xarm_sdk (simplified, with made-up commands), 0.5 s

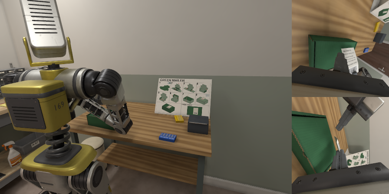R 414 14 174, 89 -19 -42, 41 -9 91, 0. L 509 68 150, -14 -58 -81, -19 -78 59, 0. Base. Camera -500 -502 519, 93 22 -30, 22 -98 -5
right.set_servo_cartesian([413.6, 14.1, 173.5, 115.0, 0.2, 77.9])
right.set_gripper_position(0)
left.set_servo_cartesian([509.4, 67.6, 150.3, 143.7, -0.1, -13.4])
left.set_gripper_position(0)
base.move(0.0, 0.0, 0.0)

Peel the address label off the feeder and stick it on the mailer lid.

right.set_servo_cartesian([409.0, 15.3, 138.1, 115.0, 0.2, 78.0])
left.set_servo_cartesian([509.3, 67.7, 150.5, 143.7, -0.1, -13.4])
base.move(-0.1, 0.0, 0.0)
